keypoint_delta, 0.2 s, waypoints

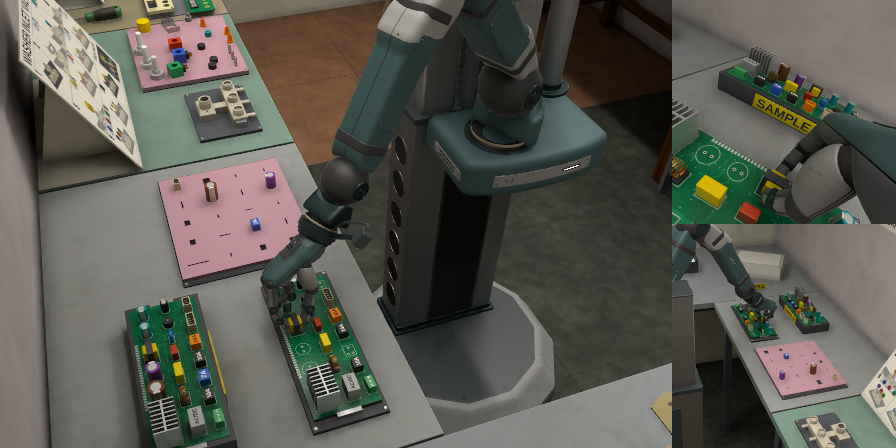R -70 873 741, 10 94 -32, -95 -1 -32, 7, tips 16 31 124, 15 61 125, 6 45 63. Base. Camera 909, 0 67 74, 100 0 0

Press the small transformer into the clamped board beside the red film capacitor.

R500512500496499499508499503t502529488i505472487m500500500 B499500501
